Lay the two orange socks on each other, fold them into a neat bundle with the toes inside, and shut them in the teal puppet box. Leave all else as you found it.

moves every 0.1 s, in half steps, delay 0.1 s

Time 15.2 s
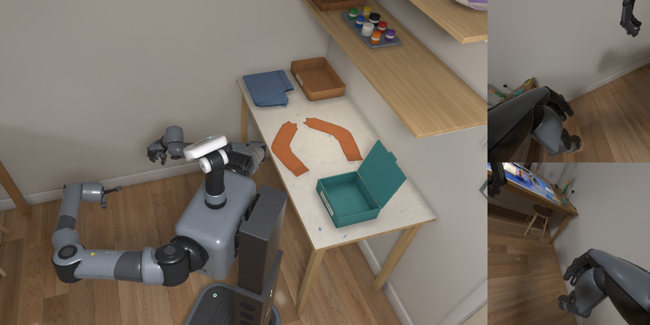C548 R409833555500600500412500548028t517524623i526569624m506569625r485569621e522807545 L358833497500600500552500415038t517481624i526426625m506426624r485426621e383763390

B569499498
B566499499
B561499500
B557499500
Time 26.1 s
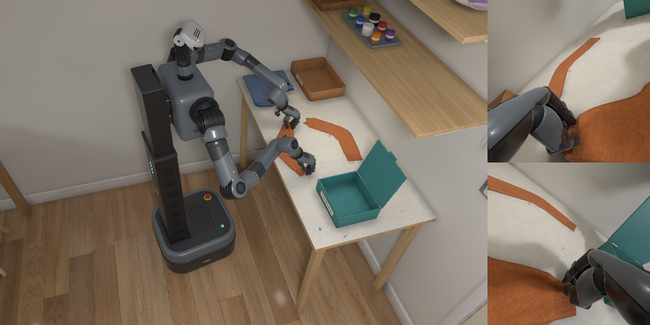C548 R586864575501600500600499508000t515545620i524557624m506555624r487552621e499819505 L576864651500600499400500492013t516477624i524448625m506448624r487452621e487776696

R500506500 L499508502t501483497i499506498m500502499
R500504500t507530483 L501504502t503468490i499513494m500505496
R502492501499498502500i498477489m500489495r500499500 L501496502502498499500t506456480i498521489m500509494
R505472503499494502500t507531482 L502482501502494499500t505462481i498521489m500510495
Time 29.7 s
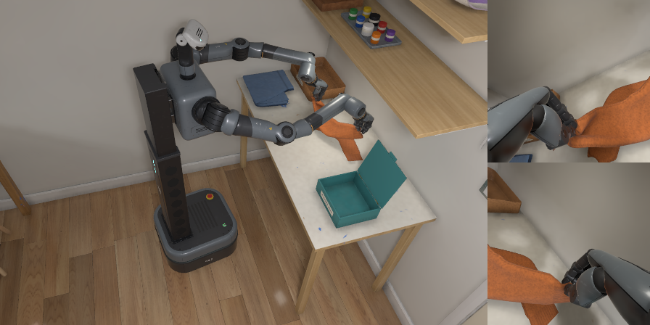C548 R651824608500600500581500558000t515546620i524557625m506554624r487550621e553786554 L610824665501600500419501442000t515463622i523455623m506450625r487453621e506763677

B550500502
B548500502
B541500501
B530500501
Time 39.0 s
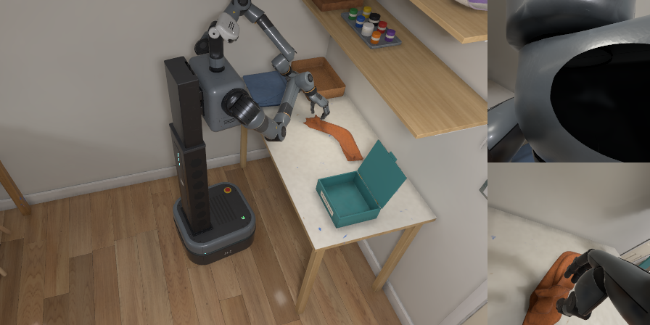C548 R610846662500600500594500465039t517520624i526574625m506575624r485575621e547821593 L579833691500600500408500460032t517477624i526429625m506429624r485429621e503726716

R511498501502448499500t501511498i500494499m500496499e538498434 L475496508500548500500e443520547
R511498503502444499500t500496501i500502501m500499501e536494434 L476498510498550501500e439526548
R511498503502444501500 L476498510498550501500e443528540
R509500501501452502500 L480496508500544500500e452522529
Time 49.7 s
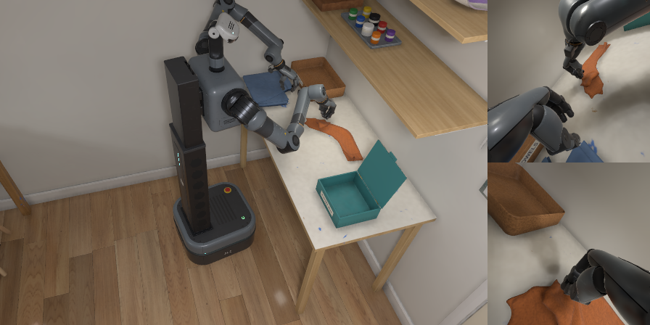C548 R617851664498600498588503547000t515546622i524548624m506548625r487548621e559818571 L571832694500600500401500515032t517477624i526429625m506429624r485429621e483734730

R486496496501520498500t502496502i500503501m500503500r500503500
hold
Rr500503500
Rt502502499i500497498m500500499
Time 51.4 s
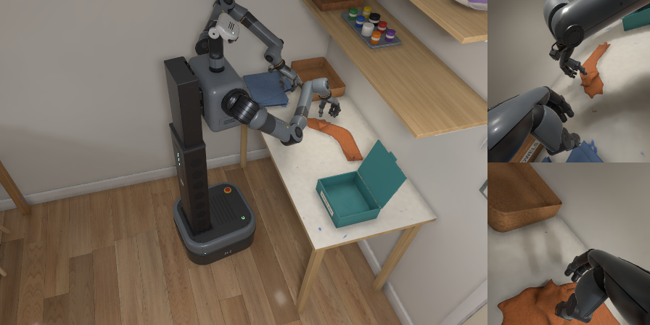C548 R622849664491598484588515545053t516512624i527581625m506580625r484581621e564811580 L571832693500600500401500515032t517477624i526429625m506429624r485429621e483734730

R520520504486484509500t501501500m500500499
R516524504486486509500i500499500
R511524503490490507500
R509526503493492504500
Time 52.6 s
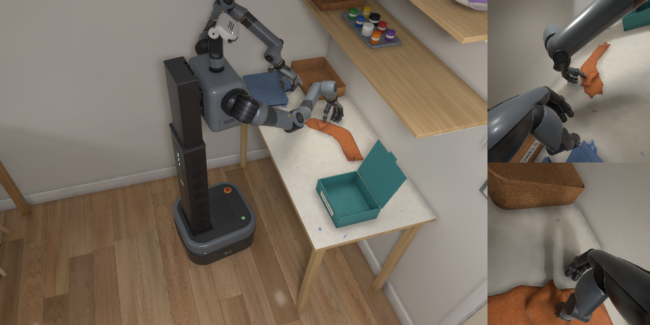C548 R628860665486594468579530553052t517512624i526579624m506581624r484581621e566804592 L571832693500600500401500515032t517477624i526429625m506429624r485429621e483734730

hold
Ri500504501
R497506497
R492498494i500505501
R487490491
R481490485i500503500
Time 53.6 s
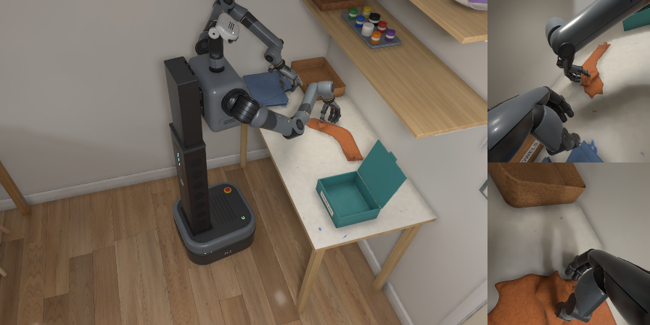C548 R623858662486594468580530552053t517512624i527582624m506581624r484581621e565808585 L571832693500600500401500515032t517477624i526429625m506429624r485429621e483734730

R462498493500516500500e491516484
R460494498500518500500i500499500
R458494498499518502500
R459492502499518502500
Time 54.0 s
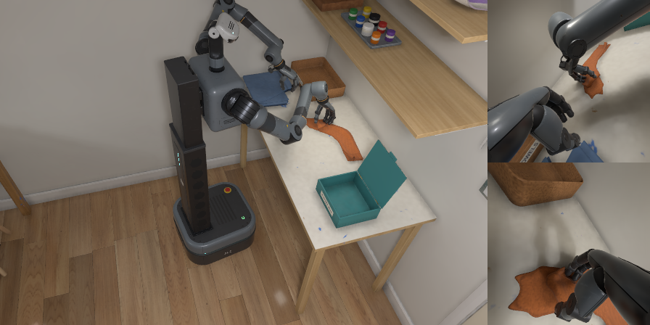C548 R614858659482594470585530542053t517512624i527581625m506581624r484581621e562813581 L571832694500600500401500515032t517477624i526429625m506429624r485429621e483734730

R466494504498516501500
R482496503
R494500502500502500500
hold
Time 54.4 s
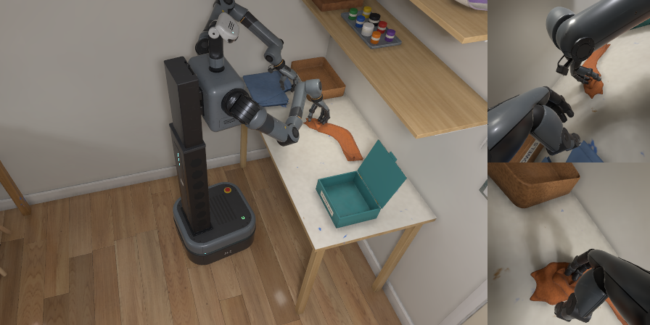C548 R607857660479593472589530533053t517512624i527581625m506581624r484581621e560815581 L571832694500600500401500515032t517477624i526429625m506429624r485429621e483734730

hold
R484498503500510500500
R468496506500520500500
R459498508498524501500
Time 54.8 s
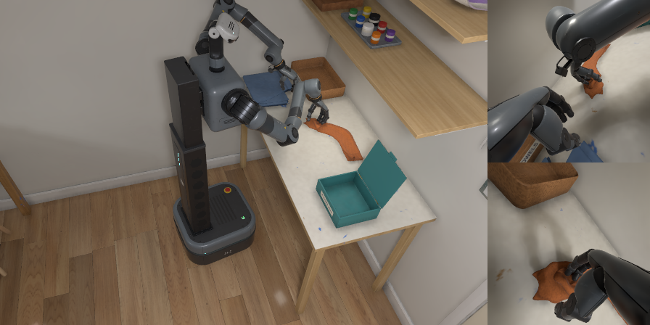C548 R605856660477594473591530528053t517512624i527581625m506581624r484581621e559816582 L571832693500600500401500515032t517477624i526429625m506429624r485429621e483734730

R457500509498526501500e492504509
R455502512500528500500e500500506
R459502510500528500500e502498506
R458502513498528501500e501496510
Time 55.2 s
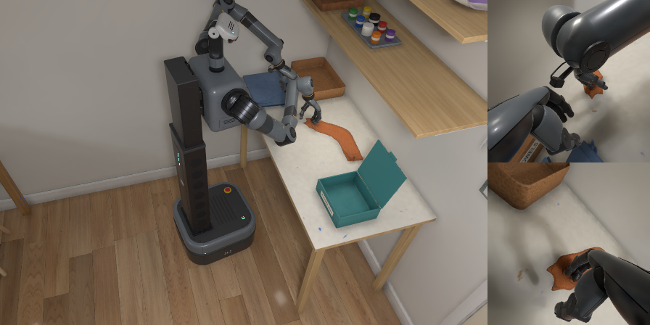C548 R595857662472594478595530509053t517512624i527581625m506581624r484581621e557817583 L571833694500600500401500515032t517477624i526429625m506429624r485429621e483734730

R458502513498526501500e501496510
R455500516498524499500e500494515 Li500499500
R456496520495522497500e503488522
R461488522491518497500e509482529 L502500487503504503500i500498500
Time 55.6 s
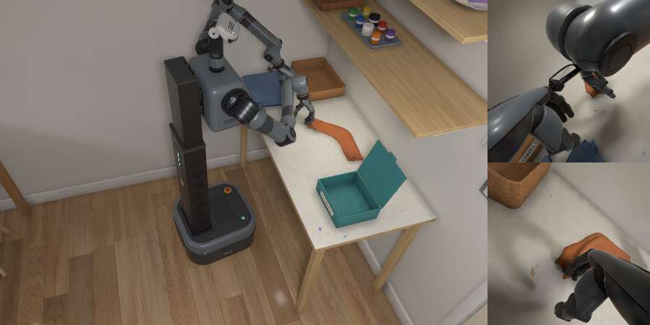C548 R587857664465593489594534490053t517512624i527581625m506581624r484581621e557817583 L571832695502600498401502514031t517477624i526430625m506429624r485429621e481735730

R467478523488514493500t500503500i500497500m500498500r500497500e514476531 L504500486
R490460516486512483500t500505500i500495500m500495500r500495500e529462527 Li500498500
R515446508485512473500t500505500e534456523
R546458494486514467500t499500500i500499500m500499500r500496500e529464518
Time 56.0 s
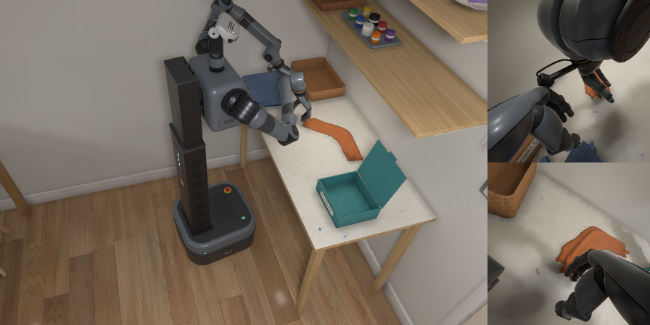C548 R584851666467594497592532478046t517515624i526577625m506578624r485578621e560815583 L570833694502600497401502514032t517478624i526428625m506429624r485429621e480736731

R571474487489518466500t500510499i500494499m500498500r500498500e521472508
R583486483496520468500t500501500i500498500 Li500501500
R580496482499518471500t501508499i500495499m500497500
R566502484501516477500t500498500i500502500m500499500
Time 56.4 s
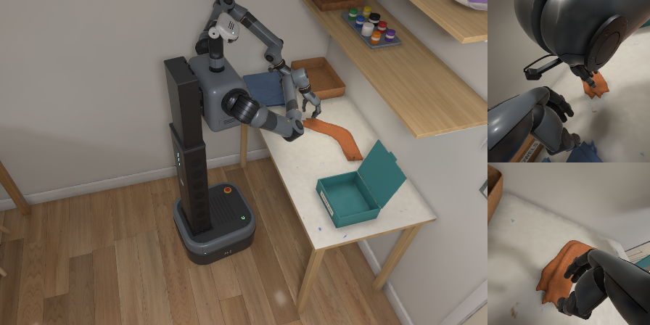C548 R600846664489599498593510464038t517520623i526574624m506576624r485575621e565809584 L571832694500600500401500516032t517478624i526429625m506429624r485429621e483734730

R553504488502512480500
R531502493503506489500
hold
hold
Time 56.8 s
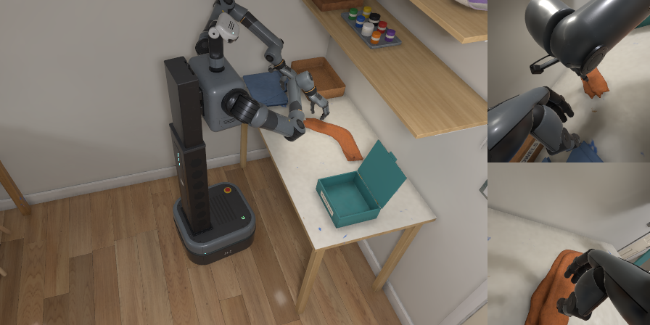C548 R610847662500600500590500457039t517519623i526575624m506575624r485575621e566808583 L571832694500600500401500516032t517478624i526429625m506429624r485429621e483734730

hold
hold
R492506480500504500500
R485514457500510500500
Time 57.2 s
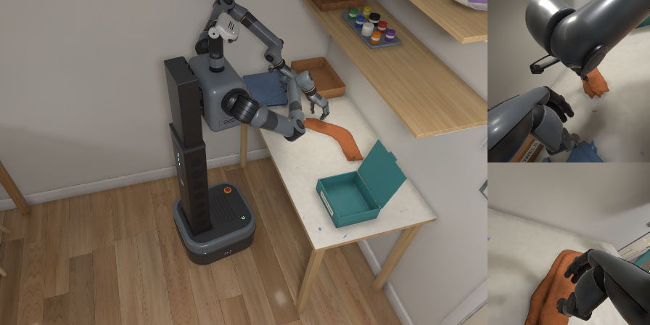C548 R610847662500600500590500457039t517519623i526575624m506575624r485575621e566808583 L571832694500600500401500516032t517478624i526429625m506429624r485429621e483734730

R480520443500512500500
R479524439500512500500e491522450
R479530439498512499500
R481538445498512501500
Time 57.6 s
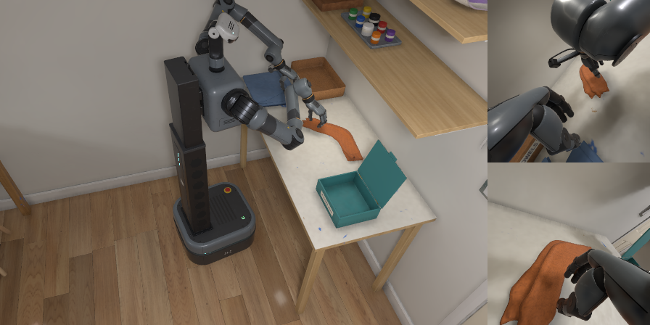C548 R606852649500600501586500449039t517519623i526575624m506575624r485575621e564812574 L571832693500600500401500516032t517478624i526429625m506429624r485429621e483734730

R484546455500510500500
R488548466500508500500
R492544480
R497536490
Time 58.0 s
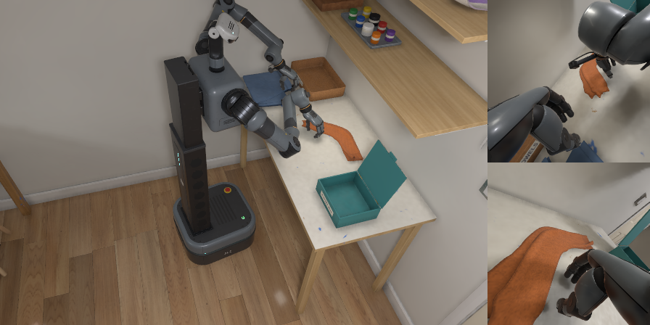C548 R603861640500600501583500444039t517519623i526575624m506575624r485575621e560817566 L571832693500600500401500516032t517478624i526429625m506429624r485429621e483734730

R503522503
R507516515i500501501
R511516524t501499501m500500501
R513516528
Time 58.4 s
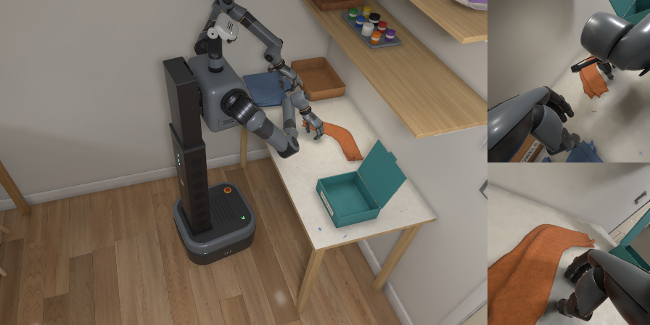C548 R604863641501600501582499443039t515519623i526574624m506575624r485575621e559818566 L570832693500600500401500516032t517478624i526429625m506429624r485429621e483734730

R513516528t503499501
R513516528e508490525
R508510519m500501500 L502502501
R503500510t504499501i500501501
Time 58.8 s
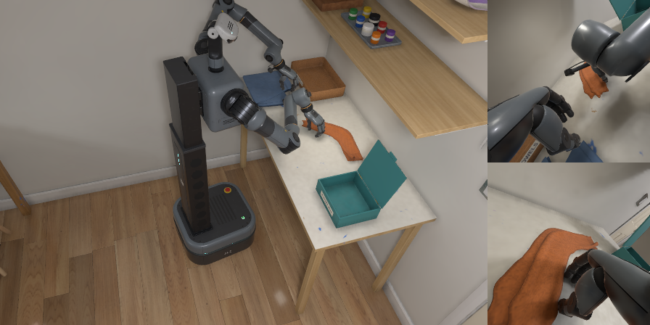C548 R606863646501600500582499443039t515519624i526575625m506575625r485575621e561816571 L571832693500600500401500516032t517478624i526429625m506429624r485429621e483734730

R504476511501494502500
R507452523501488502500t501500500i500501500
R510448539500484500500t499500499i500500499
R511458555500484500500
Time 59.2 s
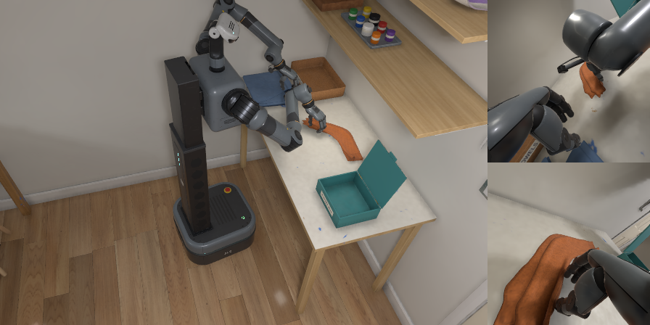C548 R607857650500600500586500448041t518518624i526576625m506575625r485575621e563815573 L571832694500600500401500515032t517478624i526429625m506429624r485429621e483734730

R513476557500486500500i500499500
R513488548500488500500t499500500
R506494527
hold
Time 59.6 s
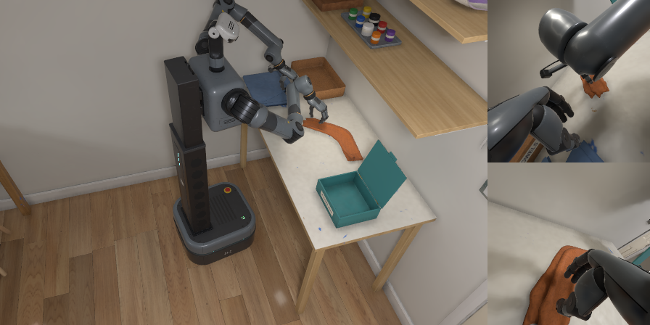C548 R609852661500600499590500457041t517518623i526575625m506575625r485575621e565810582 L571832694500600500401500515032t517478624i526429625m506429624r485429621e483734730

R500498500502500499500
hold
R499506498
R494528494
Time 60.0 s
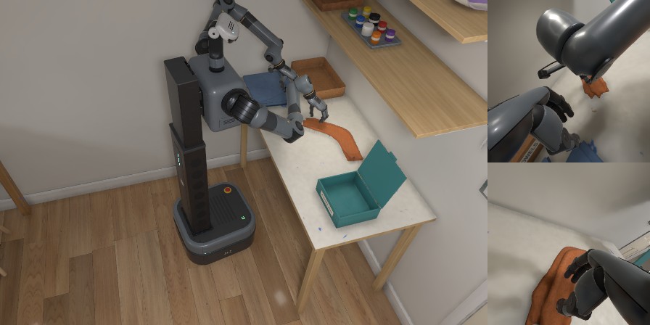C548 R609852661500600500590500457041t517518624i526575625m506575625r485575621e565809582 L571832693500600500401500516032t517478624i526429625m506429624r485429621e483734730

R488550489e494514487
R491558490e493514490
R496554493e491512497
R498532499
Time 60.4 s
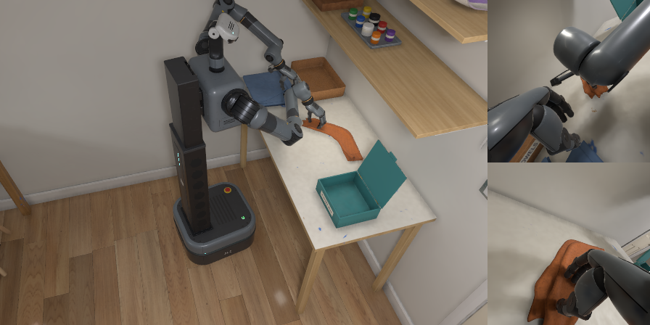C548 R608862659500600500590500457041t517518624i526575625m506575625r485575621e563812580 L571832693500600500401500516032t517478624i526429625m506429624r485429621e483734730

R498518499i500501500
hold
hold
Rt500501500
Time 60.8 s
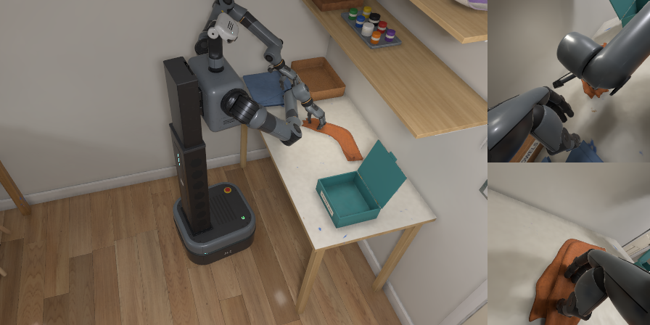C548 R608862659502600500590499457041t517518624i526575624m506575624r485575621e563812580 L571832693500600500401500516032t517478624i526429625m506429624r485429621e483734730

hold
R499516498t500505500i500496500m500496500r500495500
R503512497
R503510497m500496500r500495500
Rt500505500i500496500m500496500r500495500
Rt500505500i500496500m500496500r500495500
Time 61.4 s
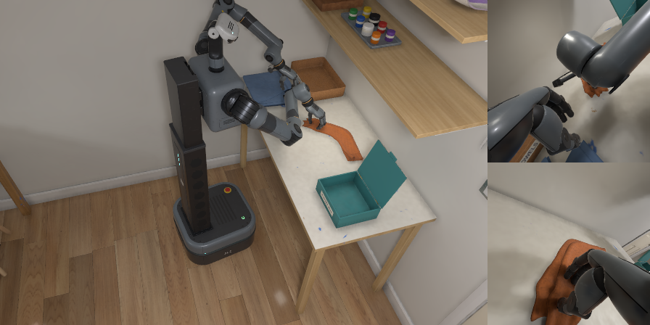C548 R608862659501600500590499457035t516521624i526572624m506572624r485570621e563812580 L571832693500600500401500516032t517478624i526429625m506429624r485429621e483734730

Rm500496500r500495500
Rt501505500i500495500m500496500r500495500
Rt501506500m500496500r500495500
Ri500495500m500496500r500495500
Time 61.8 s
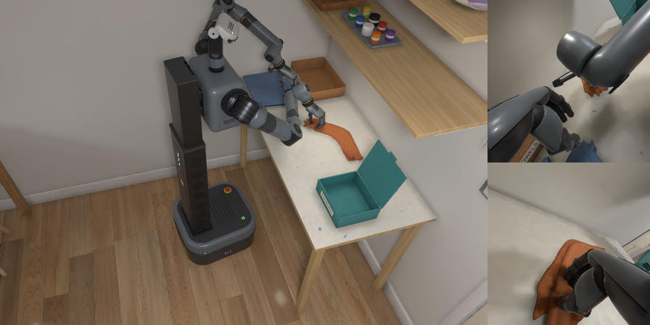C548 R608862659501600500590499457028t516524624i526569625m506568624r486563621e563812580 L571832693500600500401500516032t517478624i526429625m506429624r485429621e483734730

Rt500506500i500495500m500496500r500495500
Rt500506499i500495500m500496500r500494500
Rt500507499i499495500m500496500r501494500
Rt500506500i499494500m500495501r501494500
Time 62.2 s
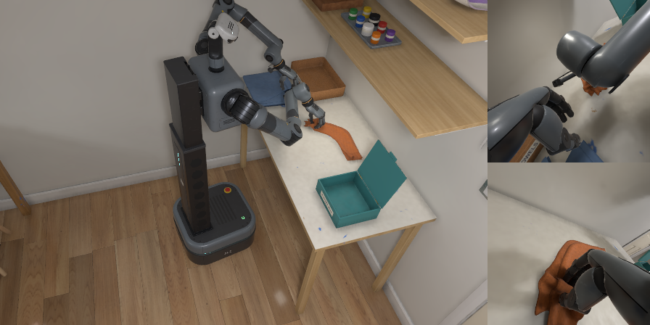C548 R608862659501600501590499457019t516529624i525565625m506563624r487557621e563812580 L571832693500600500401500516032t517478624i526429625m506429624r485429621e483734730

Ri499494500m500495500r501494500
Rt500505500i499493500m500495500r501494500
Rt500507499i499493499m500494499
Rt500507499i499492499m500495500r500497499
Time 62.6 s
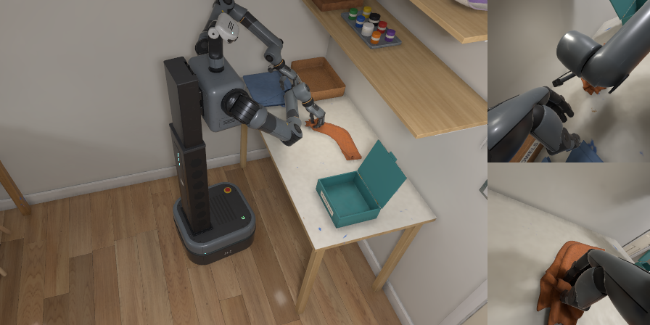C548 R608862659501600500590499457009t516534624i525559626m506558625r487550622e563812580 L571832693500600500401500516032t517478624i526429625m506429624r485429621e483734730

Rt501507500i500498499m500495500
Rt501502500m500495500
Rm500494499
R498510499t501503498i500498499m500498499r500501500
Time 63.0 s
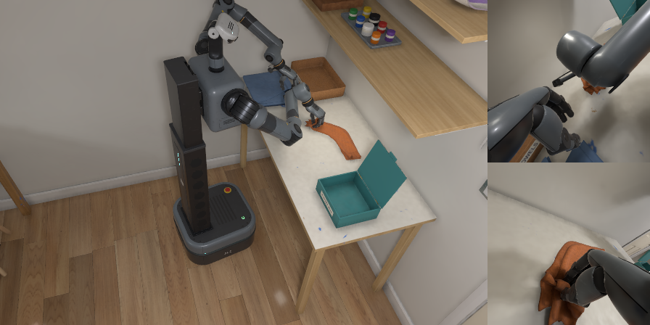C548 R608862659501600500590499457004t516536625i524558625m506554625r487548621e563812580 L571832693500600500401500516032t517478624i526429625m506429624r485429621e483734730

R498506501t502520493i499490496m500495497
R499496498t505535485i499482493m500491495
R503480497t507544476i498476489m500487493
R510466493500504500500
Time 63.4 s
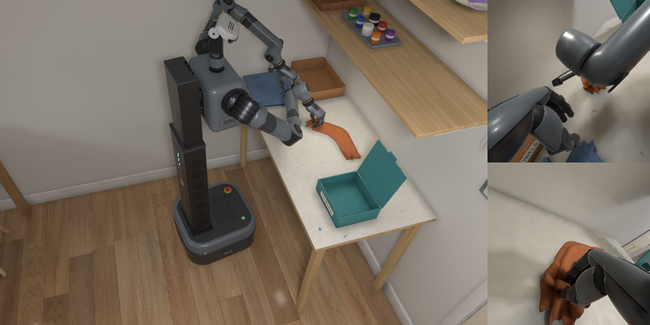C548 R608861659500600500590500457000t516539624i524556625m506554625r487549621e563812580 L571832694500600500401500516032t517478624i526429625m506429624r485429621e483734730

R519456486500506500500
R531452478500510500500
R546452467500514500500i498477488
R559460459500518500500
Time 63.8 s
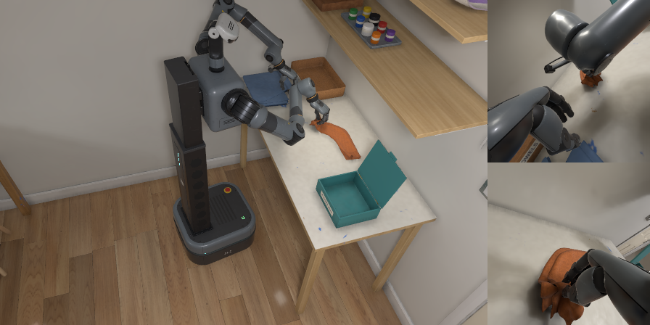C548 R614852655500600500588500452000t515540623i524556625m506555626r487549621e565810579 L571832693500600500401500516032t517478624i526429625m506429624r485429621e483734730

R568470450500522500500e520474492
R575480446500524500500e521472494
R579494442500524500500
R573510446500522500500
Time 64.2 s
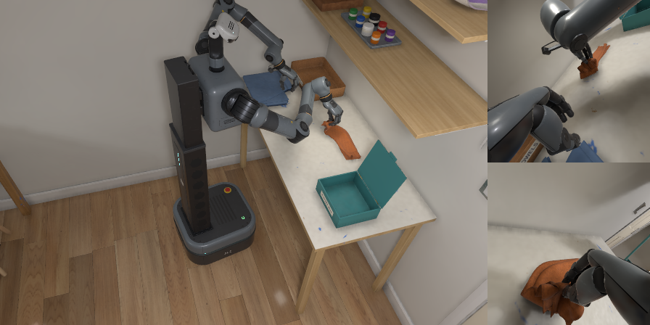C548 R629847645500600500579500438000t515540623i524555624m506555626r487549621e569805577 L571832693500600500401500516032t517478624i526429625m506429624r485429621e483734730

R563522453500520500500
R548532464499516498500
R534538475499512498500 L500500500
R522540483
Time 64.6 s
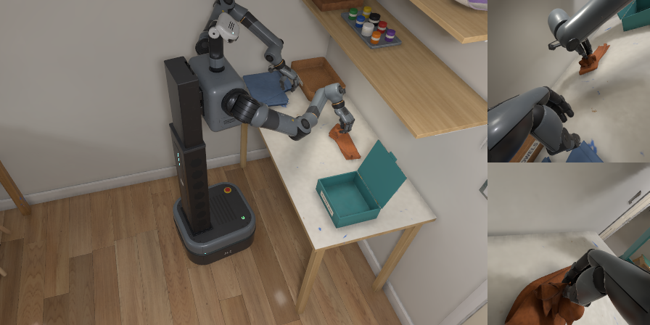C548 R642852636500600500569500428000t515541623i524555624m506555626r487549621e571802579 L571832693500600500401500516032t517478624i526429625m506429624r485429621e483734730

R514536490500504500500
R505526496t507536480i498480490m500488493r500502500
R500508500t504516492i500494496m500499497r499510501
R500498500t502491500i501510500m500511499r499516501
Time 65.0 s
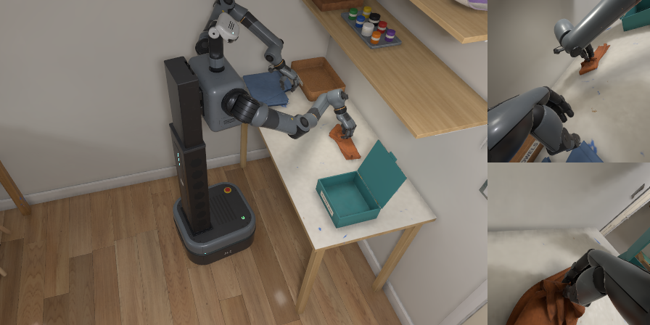C548 R645859634499600500567500426000t515541623i524556624m506556626r487550621e570802582 L571832693500600500401500516032t517478624i526429625m506429624r485429621e483734730

Rt502481501i501515500m500514499r498520501
Rt502478501i501515501m500514500r499513499
Rt501486500i501509500m500508500r499507499
Rt500496500i500502500m500502500
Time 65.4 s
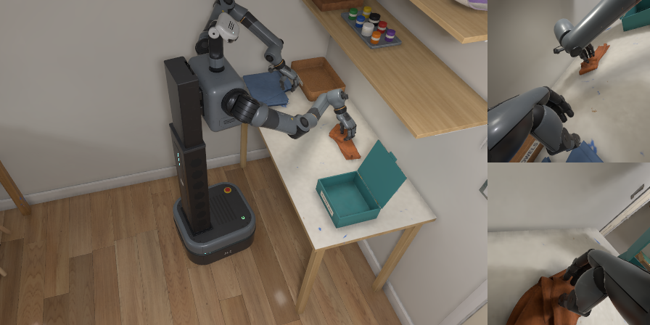C548 R645858634500600500567500426031t517523623i526571625m506571625r485570621e570802582 L571832693500600500401500516032t517478624i526429625m506429624r485429621e483734730

hold
hold
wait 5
R502462493500508500500
R504428480500516500500
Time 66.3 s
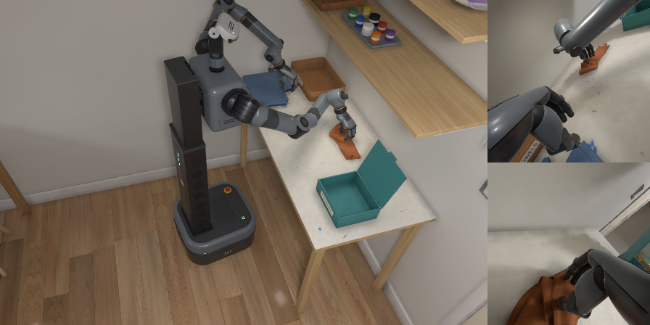C548 R645858634500600500567500426033t517522624i526571624m506571624r485571621e570802582 L571832693500600500401500516032t517478624i526429625m506429624r485429621e483734730

R510420451500532500500e518476476
R515436418500546500500
R522464395500552500500
R524496388498552501500
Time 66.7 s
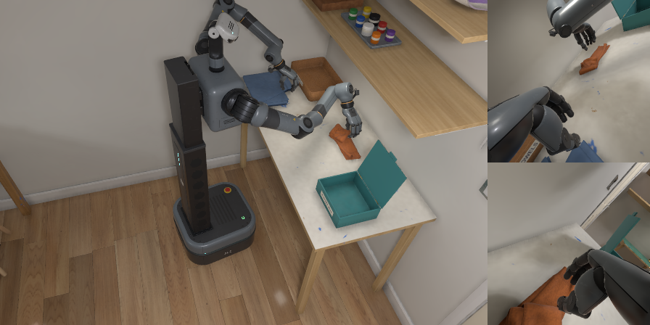C548 R648842621501600501545500411033t517522624i526571624m506571624r485571621e574798577 L571832694500600500401500516032t517478624i526429625m506429624r485429621e483734730

R521514397498548501500
R517518418500538500500
R509512453500522500500
hold
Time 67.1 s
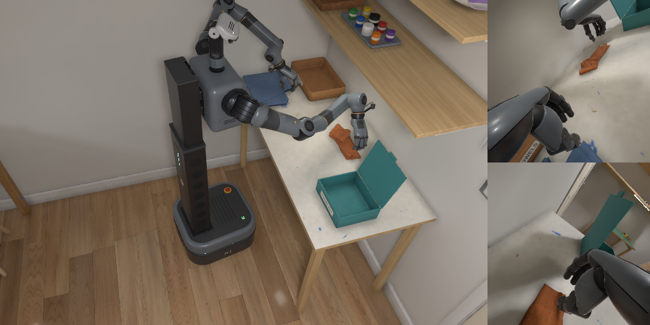C548 R653845601500600501514501401033t517522624i526571624m506571624r485571621e575798573 L571832693500600500401500516032t517478624i526429625m506429624r485429621e483734730

hold
hold
R500500500
hold
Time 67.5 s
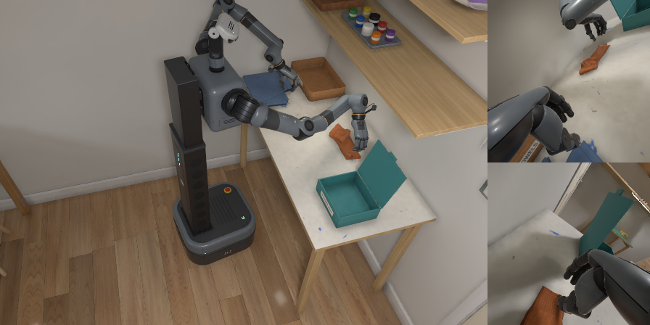C548 R653845601500600500513500401033t517522624i526571624m506571624r485571621e575797574 L571832694500600500401500516032t517478624i526429625m506429624r485429621e483734730

R497512505500496500500
R492534515500492500500
R489556518500488500500
R491570513500488500500e489518504
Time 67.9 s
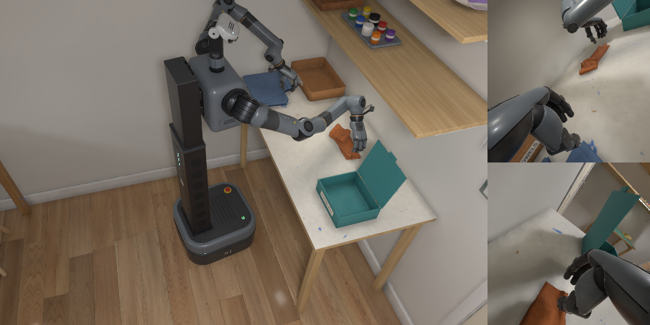C548 R652850603500600500517500401033t517522624i526571624m506571624r485571621e574799574 L571832693500600500401500516032t517478624i526429625m506429624r485429621e483734730

R494568506500490500500
R499556502
R500536500
hold
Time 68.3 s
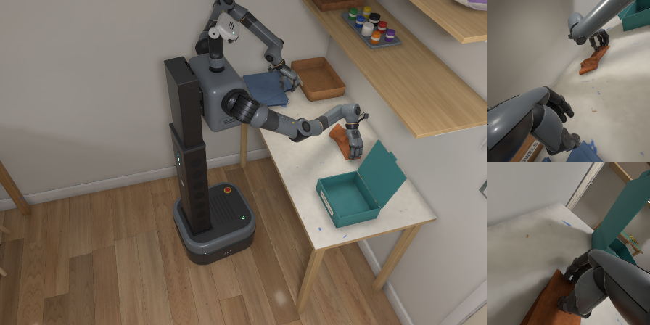C548 R652863604500600500523500403032t517522624i526571624m506571624r485571621e572802576 L571832693500600500401500516032t517478624i526429625m506429624r485429621e483734730

R498512501
hold
hold
R499512502t500506500i500496500m500496500r500495500
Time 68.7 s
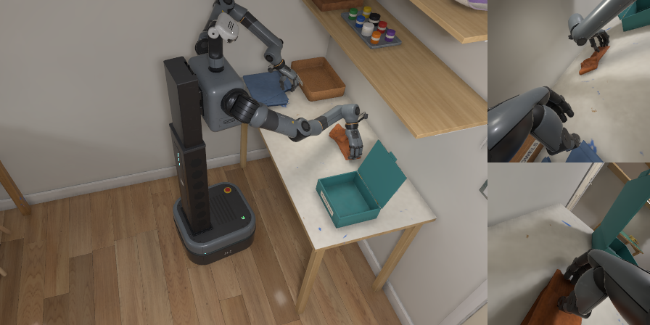C548 R651863604501600500523499403033t517522624i526571624m506571624r485571621e571802576 L571832693500600500401500516032t517478624i526429625m506429624r485429621e483734730

R497510505
Rm500496500r500495500
R499510502t500505500i500496500m500496500r500495500
Ri500496500m500496500r500495500
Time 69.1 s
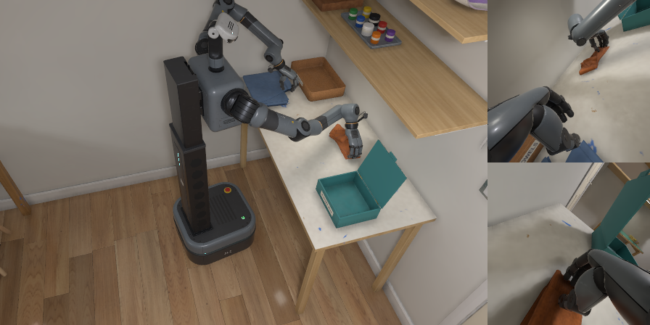C548 R651863605501600500523499403025t517527624i526569624m506567624r486566621e571802577 L571832693500600500401500516032t517478624i526429625m506429624r485429621e483734730

Rt500505500i500496500m500496500r500495500
Rt500505499i500495500m500496500r500495500
Rt500506499m500496500r500495500
Rt500506500i500495500m500496501r500495500
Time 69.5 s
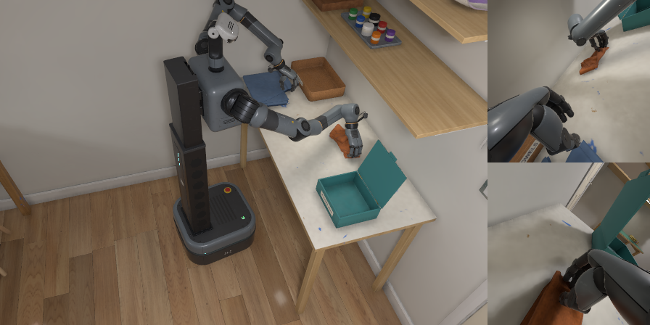C548 R651862605501600500523500403018t516530624i525566625m506563624r486560621e571802577 L571832693500600500401500516032t517478624i526429625m506429624r485429621e483734730

Ri499494500m500496500r500495500
Rt500504500i500499500m500495500r500495500
R499512502t501506500m500494500r500495500
Rt501506500m500495500r500494500
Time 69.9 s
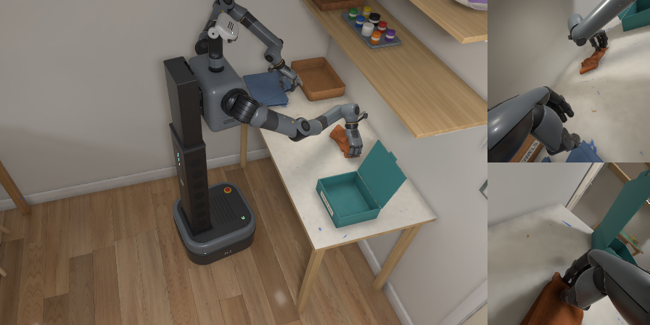C548 R651862605501600500523499403010t516535624i525564625m506558625r487554621e571802577 L571832693500600500401500516032t517478624i526429625m506429624r485429621e483734730

Rt500507500i500501500m500494500r501494500
Rt500508499m500494499
Rt500504499m500496499
R500508500t502520493i499490498m500494497r500504499
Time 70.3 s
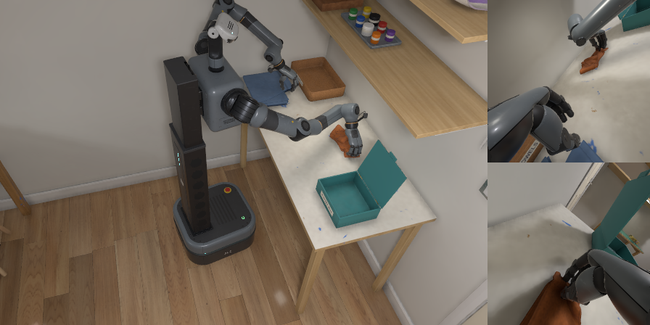C548 R651862605501600500523500403006t516538625i525565625m506554626r487548621e571802577 L571832693500600500401500516032t517478624i526429625m506429624r485429621e483734730

R500502500t505534484i498481494m500489494
R499490502t507543475i498476490m500486492
R497474503
R495458512500498500500
